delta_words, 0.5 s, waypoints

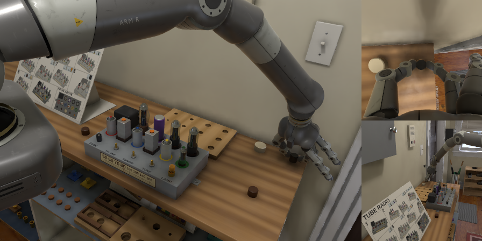R 412 576 768, 27 92 28, 79 -5 -61, 20, tips 0 -24 175, 30 116 164, 0 19 178, -30 114 166. Base. Camera 610, 4 52 85, 100 -7 0

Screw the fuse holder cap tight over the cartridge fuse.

R left 76 up 58 near 1 ccw 21 close 14t500508497i500485510m500488496r500485509 B500500500
